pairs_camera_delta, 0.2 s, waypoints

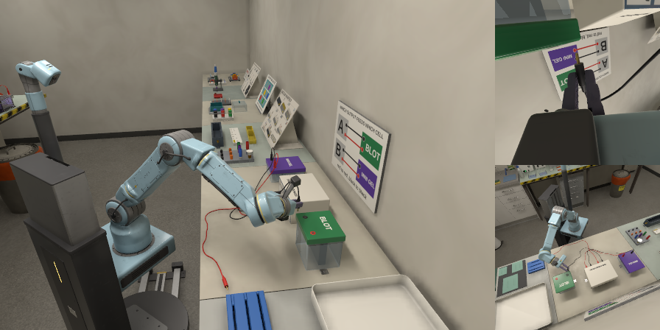R 164 127 1038, 67 1 75, -71 -30 64, 11. Base. Camera 749, -2 -90 -44

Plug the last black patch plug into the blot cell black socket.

position x=+13 y=+6 z=-9 rotation rx=+0.6 ry=+0.2 rz=-0.3 grip=-11 | base forward=+0 left=+0 turn_left=+0.0
